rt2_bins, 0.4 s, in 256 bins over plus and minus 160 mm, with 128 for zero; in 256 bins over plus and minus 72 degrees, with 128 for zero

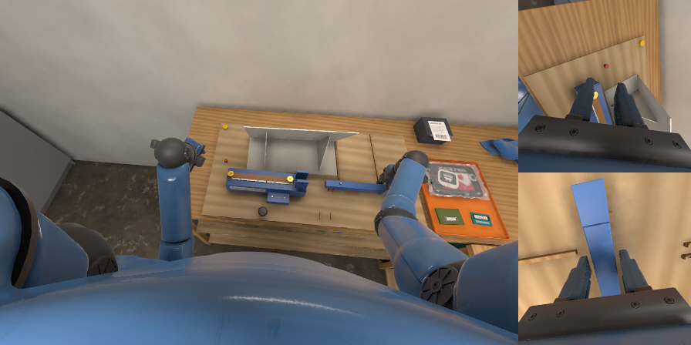R 513 -486 852, 0 0 -100, -100 0 0, 44. L 471 249 1073, 50 5 -87, 79 -43 43, 32. Base. Camera 94 5 1711, 46 4 -89, 9 -100 0

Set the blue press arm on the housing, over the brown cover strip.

0 128 128 128 128 128 127 243 128 128 128 128 128 128 168 128 128 128
